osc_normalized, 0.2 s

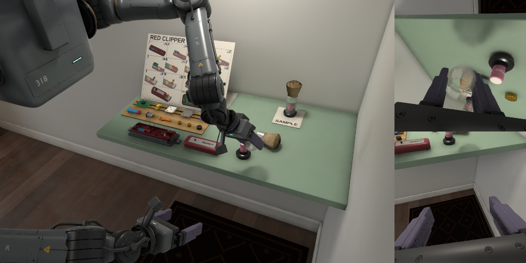R 517 -137 64, 21 82 -53, 98 -15 14, 94. L 610 186 106, 46 41 -79, -88 33 -34, 40. Camera 802 -512 732, -39 68 -62, 90 44 -8

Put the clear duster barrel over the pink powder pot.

[0.000, 0.000, 0.000, 0.000, 0.000, 0.000, -1.00, -0.088, -0.059, 0.083, -0.322, -0.269, 0.282, 0.24]
